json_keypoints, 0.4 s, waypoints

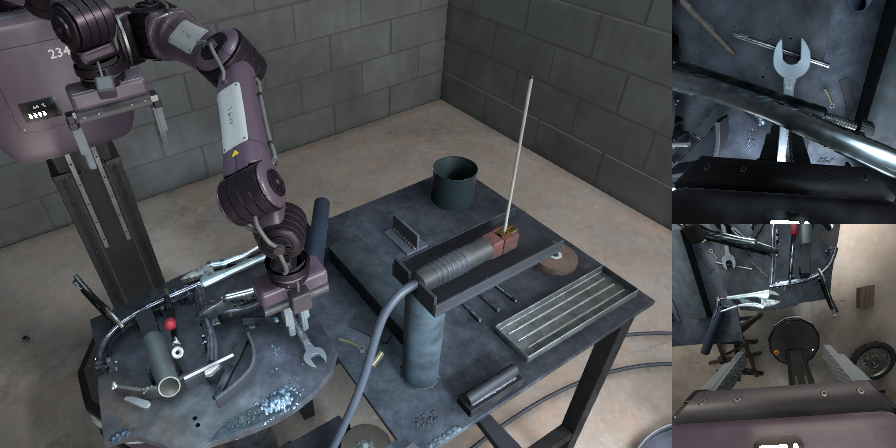R 368 74 1157, 0 0 -100, 0 -100 0, 110. L 651 217 902, 0 0 -100, 5 100 0, 13. Camera 1204 11 1597, -68 36 -63, 50 86 -5
{"right": {"points": [368.3, 74.5, 1276.6, 368.0, 139.1, 1156.3, 368.1, 9.1, 1156.8]}, "left": {"points": [650.6, 216.5, 1022.0, 651.6, 232.9, 902.0, 650.0, 200.1, 902.0]}}

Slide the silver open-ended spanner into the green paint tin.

{"right": {"points": [369.1, 75.0, 1273.8, 371.1, 124.5, 1155.7, 371.9, 34.5, 1152.3]}, "left": {"points": [657.2, 276.6, 1035.9, 658.5, 285.8, 915.9, 657.4, 265.9, 916.0]}}
